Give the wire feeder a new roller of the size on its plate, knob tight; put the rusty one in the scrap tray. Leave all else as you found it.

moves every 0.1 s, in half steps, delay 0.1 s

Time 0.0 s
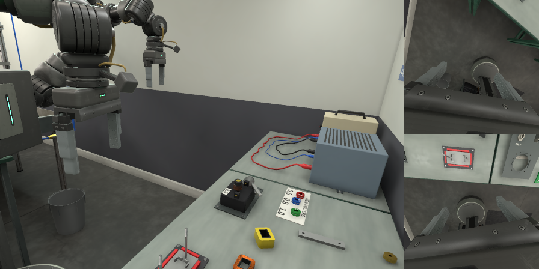C518 R451547346500600500479500402110e387480337 L451527483500600500479500402110e392463504

hold
B501500503
B505500511
B510500523
L502502502 B515500535
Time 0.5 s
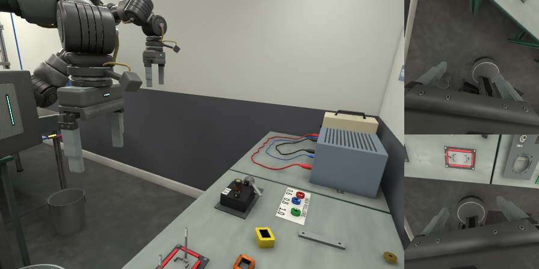C518 R454547349500600500482500402110e391480339 L450527487500600500482500402110e391463507

R505502505 L503504505 B519501545
L501502506 B523501555
R501500504 B526501561
B529502569
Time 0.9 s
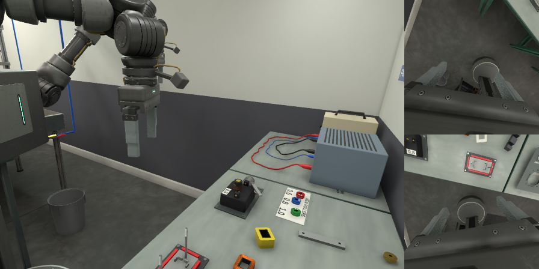C518 R473547372500600500497500400110e412480352 L447527507500600500497500400110e385463517

R500500502 B531502575
B533502577
B533502577
B533503579
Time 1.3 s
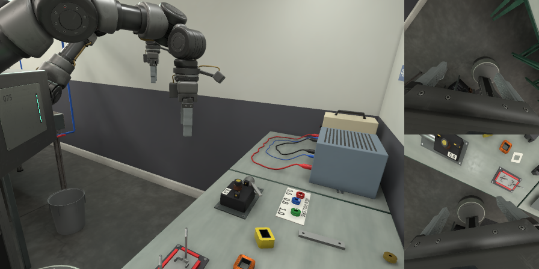C518 R492547410500600500520500402110e437480376 L437527535500600500520500402110e374463531

R498498500 L496498499 B533503578
B532502572
B529502567
B526502562
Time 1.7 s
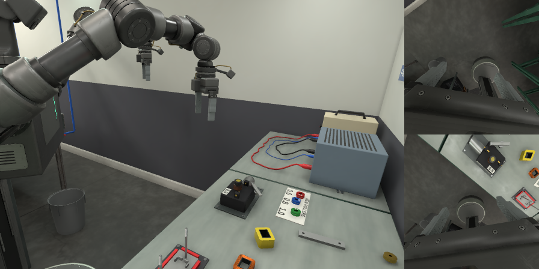C518 R502547450500600500541500409110e456480404 L421527560500600500541500409110e360463541

B523502554
L498498498 B519501544
B515501534
R501500494 L503498496 B510501523
